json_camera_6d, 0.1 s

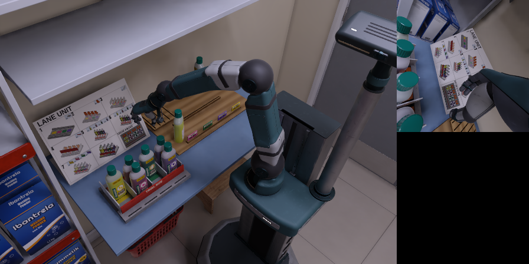R -215 -41 1344, 4 54 84, -97 -19 17, 46, tips 15 16 124, 21 77 125, 4 77 125. Base. Camera 2022, 1 -69 -72
{"arm": {"position": [-0.215, -0.041, 1.344], "rotation": [-0.254, 0.817, -0.517, -0.966, -0.192, 0.172], "gripper": 0.046, "thumb": [0.015, 0.016, 0.124], "index": [0.021, 0.077, 0.125], "middle": [0.004, 0.077, 0.125]}, "base": [0.000, 0.000, 0.000]}

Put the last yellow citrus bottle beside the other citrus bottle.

{"arm": {"position": [-0.214, -0.045, 1.341], "rotation": [-0.313, 0.780, -0.542, -0.949, -0.231, 0.215], "gripper": 0.049, "thumb": [0.015, 0.014, 0.124], "index": [0.021, 0.079, 0.125], "middle": [0.004, 0.079, 0.125]}, "base": [0.000, 0.000, 0.000]}
